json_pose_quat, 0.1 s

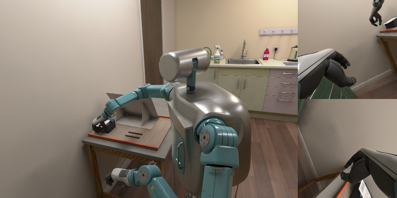R 554 -376 146, 2 -19 -98, 99 -14 5, 6, tips 16 31 122, 17 62 123, 6 43 72. L 435 71 128, 27 -31 -91, -86 35 -37, 40, tips 15 -19 124, 21 -74 125, 4 -74 125. Base. Camera 350 703 771, -12 -92 -37, -99 15 -6
{"right": {"position": [0.554, -0.376, 0.146], "rotation": [0.079, 0.754, 0.650, -0.055], "gripper": 0.006, "thumb": [0.016, 0.031, 0.122], "index": [0.017, 0.062, 0.123], "middle": [0.006, 0.043, 0.072]}, "left": {"position": [0.435, 0.071, 0.128], "rotation": [0.029, -0.530, 0.821, -0.209], "gripper": 0.040, "thumb": [0.015, -0.019, 0.124], "index": [0.021, -0.074, 0.125], "middle": [0.004, -0.074, 0.125]}, "base": [0.000, 0.000, 0.000]}

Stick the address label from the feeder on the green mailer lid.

{"right": {"position": [0.562, -0.399, 0.148], "rotation": [0.128, 0.790, 0.597, -0.057], "gripper": 0.012, "thumb": [0.015, 0.024, 0.124], "index": [0.015, 0.069, 0.125], "middle": [0.006, 0.043, 0.073]}, "left": {"gripper": 0.041, "middle": [0.004, -0.075, 0.125]}}
